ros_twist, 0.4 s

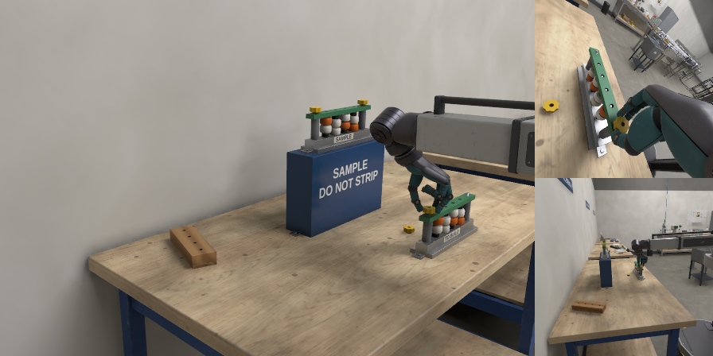R 670 -80 121, 1 -1 -100, -57 -82 0, 24, tips 15 29 121, 24 66 123, 7 69 123, -8 28 65, -17 31 57. Base. Camera -78 921 526, 79 -55 -27, -58 -82 0

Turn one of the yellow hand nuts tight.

twist: {linear: {x: 0.000, y: 0.000, z: 0.001}, angular: {x: 0.00, y: 0.01, z: -0.02}}
gripper: {position: 0.037}
thumb: {thumb_x: -0.001, thumb_y: -0.022, thumb_z: 0.001}
index: {index_x: 0.001, index_y: 0.020, index_z: 0.000}
middle: {middle_x: 0.000, middle_y: 0.019, middle_z: 0.001}
ring: {ring_x: 0.000, ring_y: 0.002, ring_z: 0.015}
little: {little_x: -0.001, little_y: -0.003, little_z: 0.011}
cmd_vel: {linear: {x: 0.000, y: 0.000}, angular: {z: 0.000}}
